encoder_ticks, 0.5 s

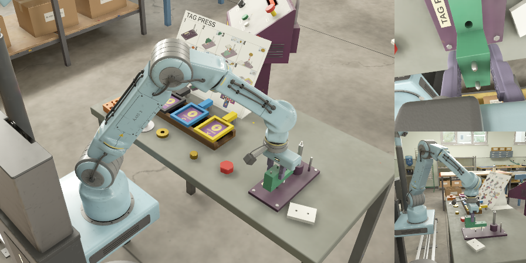R joints 55 28 12 101 -24 61 -56, 408 -360 95, 0 0 -100, 0 -100 0, 29. Torso joints 454. Base. Camera -394 -836 952, 56 55 -62, 70 -72 0
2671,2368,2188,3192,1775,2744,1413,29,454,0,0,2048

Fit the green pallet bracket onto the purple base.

2676,2384,2188,3214,1794,2691,1427,19,454,0,0,2048
